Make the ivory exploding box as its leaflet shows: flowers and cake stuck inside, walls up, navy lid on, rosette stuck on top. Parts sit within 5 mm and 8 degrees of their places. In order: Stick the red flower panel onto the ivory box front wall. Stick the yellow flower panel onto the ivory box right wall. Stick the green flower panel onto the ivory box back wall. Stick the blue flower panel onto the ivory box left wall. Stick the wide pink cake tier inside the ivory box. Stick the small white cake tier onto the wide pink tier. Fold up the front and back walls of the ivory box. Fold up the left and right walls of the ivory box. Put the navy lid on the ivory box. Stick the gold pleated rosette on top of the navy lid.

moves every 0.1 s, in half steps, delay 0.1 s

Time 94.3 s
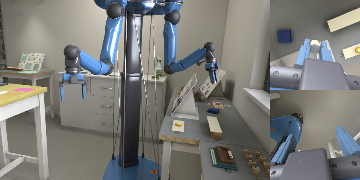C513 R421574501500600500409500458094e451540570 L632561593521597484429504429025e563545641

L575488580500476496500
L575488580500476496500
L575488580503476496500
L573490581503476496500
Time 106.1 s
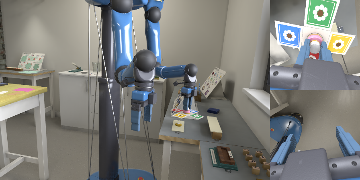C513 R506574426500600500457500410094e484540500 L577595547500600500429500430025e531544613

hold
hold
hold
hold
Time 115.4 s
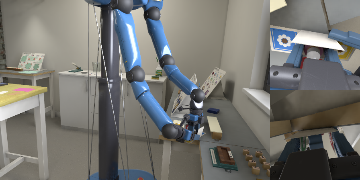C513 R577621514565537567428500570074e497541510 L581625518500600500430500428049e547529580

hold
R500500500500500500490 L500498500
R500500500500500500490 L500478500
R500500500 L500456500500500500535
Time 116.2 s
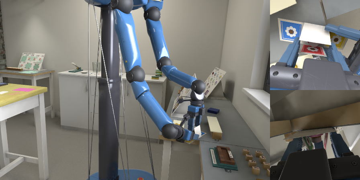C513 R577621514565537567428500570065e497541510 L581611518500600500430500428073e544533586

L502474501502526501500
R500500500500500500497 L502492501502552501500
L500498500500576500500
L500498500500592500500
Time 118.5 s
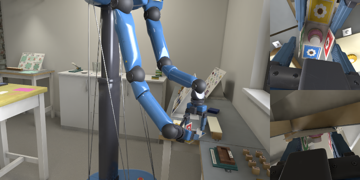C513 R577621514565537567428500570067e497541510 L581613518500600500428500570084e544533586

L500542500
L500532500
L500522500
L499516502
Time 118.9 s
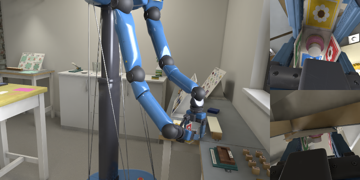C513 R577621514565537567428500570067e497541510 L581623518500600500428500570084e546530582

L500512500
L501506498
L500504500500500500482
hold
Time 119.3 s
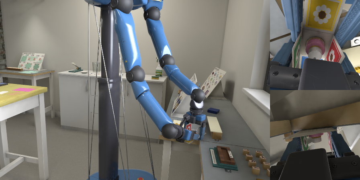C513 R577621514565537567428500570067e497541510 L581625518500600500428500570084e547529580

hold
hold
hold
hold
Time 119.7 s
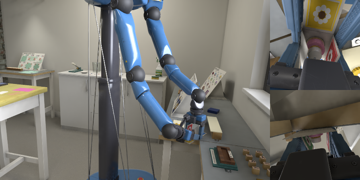C513 R578621514565537567428500570067e497541510 L582625518500600500428500570066e547529580

R499500502
hold
hold
R499500502500500500527
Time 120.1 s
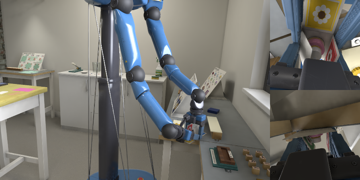C513 R577621514565537567428500570067e497541510 L582625518500600500428500570066e547529580

hold
hold
hold
hold
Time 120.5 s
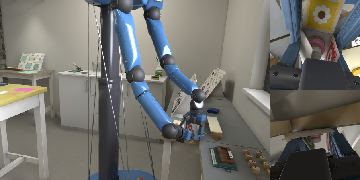C513 R577621514565537567428500570080e497541511 L582625518500600500428500570066e547529580

hold
R501500498
R489498487
R472494472
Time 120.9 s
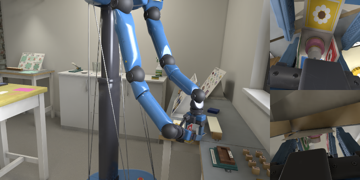C513 R577621514565537567428500570094e497541510 L582625518500600500428500570066e547529580

R463494461 L498498501
R459494458 L498490501
R463494461 L500480500
R469496469 L500474500
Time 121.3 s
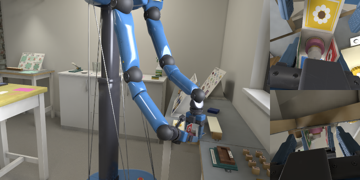C513 R570620506565537567428500570094e493542509 L581624518500600500428500570066e547530581

R482496481 L498470501
L496464501
L496464499
L498470499500498500500
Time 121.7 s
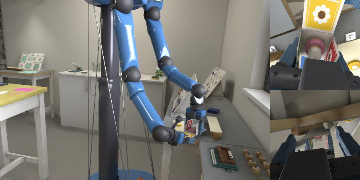C513 R565619502565537567428500570094e492542508 L581618518500600500428500570066e545533585

L498480499500482500500
L500492500500462500500
L500498500500448500500
L500500500500440500500
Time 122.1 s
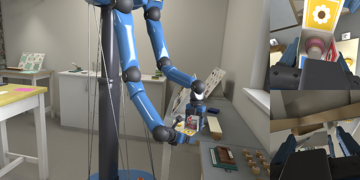C513 R566619502565537567428500570094e492542508 L580613518500600500419500558066e543534586

L500500500500438500500
L500500500500438500500
L500500500500438500500
L500500500500438500500
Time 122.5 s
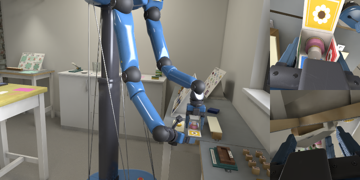C513 R566619502565537567428500570094e492542508 L581613518500600500401500515066e544534586

L500498500500438500500
L500498500500438500500
L500500500500438500500
R499500502 L500500500500440500500
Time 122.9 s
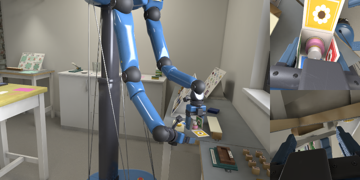C513 R566619502565537567428500570094e492542508 L581613518500600500406500467066e544534586

R511500513 L499500502500446500500
R528500528 L499500502500454500500
R537500539 L500500500500472500500
R541500542 L500498500500490500500
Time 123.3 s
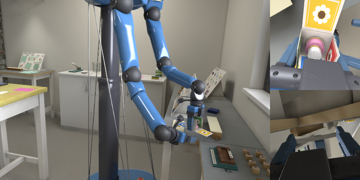C513 R569619505565537567428500570094e493542509 L581613518500600500427500432066e544534586

R539500539
R534500536500500500500
R522504525 L500510500
R511510511 L500520500
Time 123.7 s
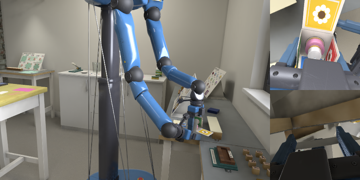C513 R577620514564537567428500569094e496542512 L581613518500600500430500428066e544533586

L500524500
R502502501 L498524499
L498526499
L500526500
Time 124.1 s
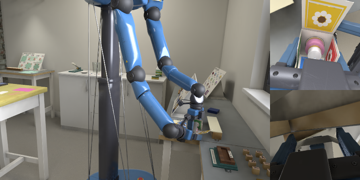C513 R579621515564537567428500570094e498541511 L581618518500600501430501428066e545532584

L500524500
L500520500
L500514500
L499512502
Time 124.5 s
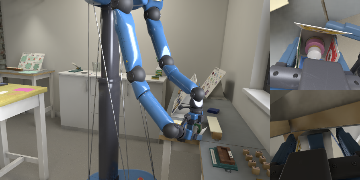C513 R579621516564537567428500570094e498541511 L581624518500600500430500428066e546530581

R498494499 L500506500
R498488501
R499490502
hold
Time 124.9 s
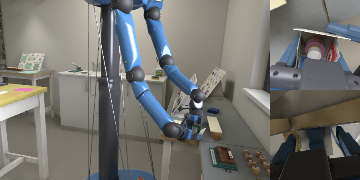C513 R579620516564537567428500570094e496542512 L581625518500600500430500428066e547530581

hold
R500500500500500500490
R500500500500500500490
R500498500500500500490
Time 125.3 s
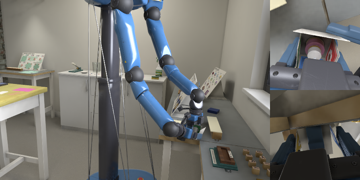C513 R579619516564537567428500570094e496542512 L581625518500600500430500428066e547530581

hold
R500500500500500500490
R500500500500500500490
R500500500500500500490
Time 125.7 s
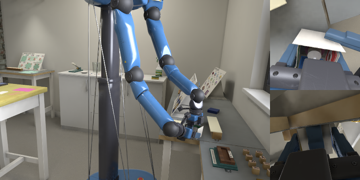C513 R579619516564537567428500570074e496542512 L581625518500600500430500428066e547530581

hold
R500500500500500500496
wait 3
L500502500500500500516
hold
hold
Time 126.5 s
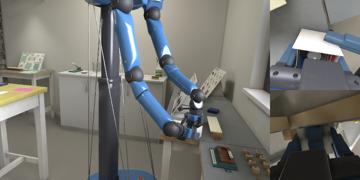C513 R579619516564537567428500570066e496542512 L581625518500600500430500428066e547530580

hold
hold
hold
L500492500
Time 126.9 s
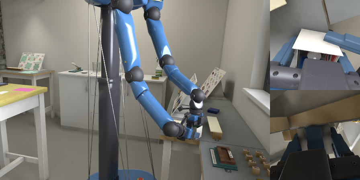C513 R579619516564537567428500570066e496542512 L581625518500600500430500428082e547530581

L500468500
L500442500
L498426501
L503422505500502500504
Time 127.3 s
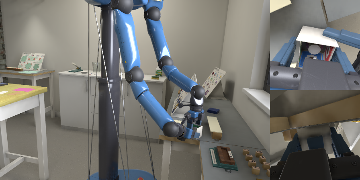C513 R579619516564537567428500570066e496542512 L581618518500600500430500428082e545532584

L516426517500508500500
L535440532500516500500
L556462552502526501500
L574478565502532501500
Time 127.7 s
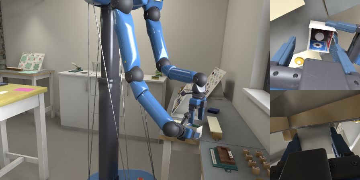C513 R579619516564537567428500570066e496542512 L584603522501600499426500433086e543536590

L579484571500534500500
L576484572500536500500
L572484573502536501500
L569484574502536499500
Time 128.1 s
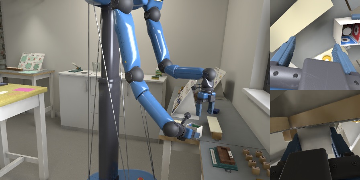C513 R579619516564537567428500570066e496542512 L601598537500600499411500455086e548537597

L569488576501536498500
L567492582500534500500
L563492583500534500500
L560494584501534498500
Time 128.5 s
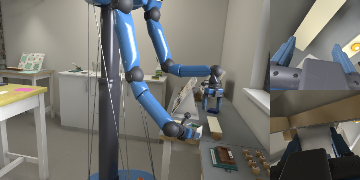C513 R579619516564537567428500570066e496542512 L616596554500600500402500481086e552537603

L557498588502532499500
L553500589502532499500
L551502590500532500500
L548506591500534500500
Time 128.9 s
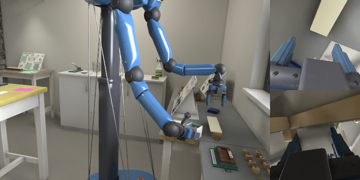C513 R579619516564537567428500570066e496542512 L629595574500600500400500506086e557537609

L546510593501534498500
L541514594501532498500
L539520593502528501500
L537524593502524501500
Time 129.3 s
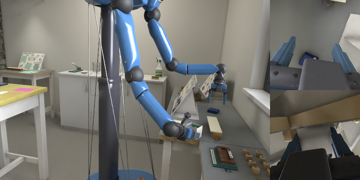C513 R579619516564537567428500570066e496542512 L639597595500600499405500531086e562536615

L534530592501524498500
L530534591501524498500
L528536590501522498500
L525532579501520498500
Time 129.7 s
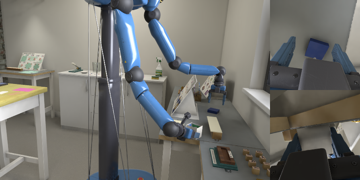C513 R579619516564537567428500570066e496542512 L647604616500600500413500549086e568533622

L518524558502516501500
L511514538502510501500
L504506518501504498500
hold
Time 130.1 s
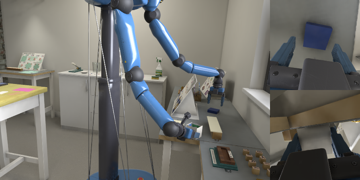C513 R579619516564537567428500570066e496542512 L651610629499600500419500559086e575529627

hold
hold
hold
L496520499
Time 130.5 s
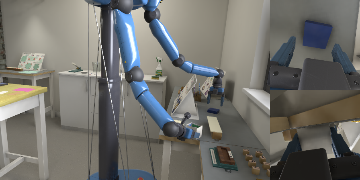C513 R579619516564537567428500570066e496542512 L651610630500600500420500559086e574529627

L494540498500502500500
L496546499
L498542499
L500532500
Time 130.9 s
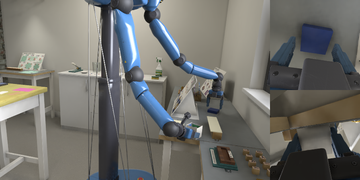C513 R579619516564537567428500570066e496542512 L650617630500600500420500560086e576527627

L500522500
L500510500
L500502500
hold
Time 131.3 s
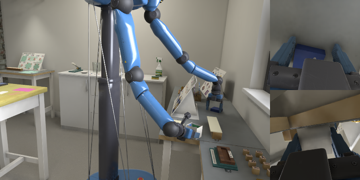C513 R579619516564537567428500570066e496542512 L650623630500600500420500560086e581524627

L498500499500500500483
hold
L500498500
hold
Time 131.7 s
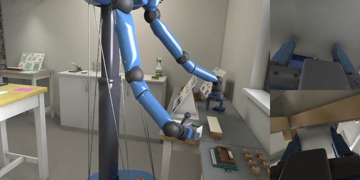C513 R579619516564537567428500570066e496542512 L650623630500600500420500560086e581524627

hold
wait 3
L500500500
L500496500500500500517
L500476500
